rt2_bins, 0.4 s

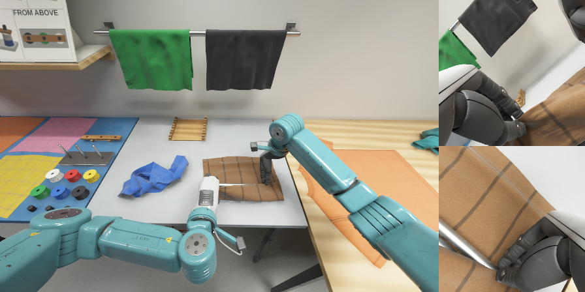R 517 -163 784, -54 1 -84, 84 -1 -54, 0, tips 16 39 125, 21 52 126, 4 51 126. L 457 21 830, 58 -1 -81, -81 1 -58, 0, tips 14 -41 124, 21 -54 125, 4 -54 124. Base. Head 0 45. Camera 180 0 1290, 71 0 -71, 0 -100 0

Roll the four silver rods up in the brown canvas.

0 127 128 130 128 123 128 254 128 132 128 128 127 127 128 126 128 128 128 128 128 128 128 255 128 128 128 128 128 128 128 128 128 128 128 128 128 128
